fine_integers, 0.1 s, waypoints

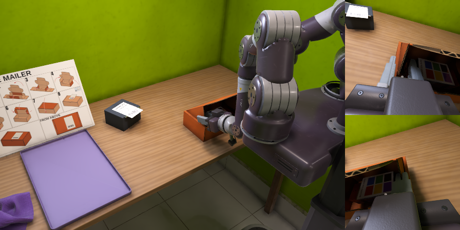R 414 -103 106, 93 -1 -37, -3 -100 -5, 2. L 411 102 107, 94 0 -35, 2 -100 6, 30. Base. Camera -339 771 790, 68 -47 -56, -55 -83 2
41368,-10265,10639,-25754,796,-17526,180,41081,10158,10689,25450,829,17707,3032,0,0,0

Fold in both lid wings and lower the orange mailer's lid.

41424,-10185,10574,-25811,912,-17401,0,40622,10781,10915,23759,-737,16452,3032,-4,-19,0
